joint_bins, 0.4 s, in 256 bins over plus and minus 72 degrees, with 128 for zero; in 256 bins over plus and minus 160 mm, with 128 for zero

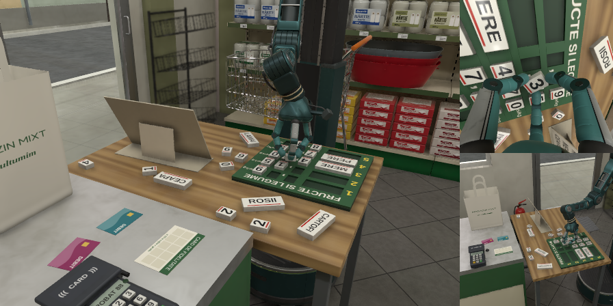R joints -28 27 68 31 -105 55, 468 264 61, 22 9 -97, 89 -43 16, 32, tips 0 -24 152, 23 13 153, -20 12 153. Torso joints 811. Base. Camera 1302 751 500, -69 -59 -42, -65 76 0

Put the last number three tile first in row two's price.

127 145 92 140 149 158 31 128 128 128 128 128 128 128 128 128 128 128 128 128
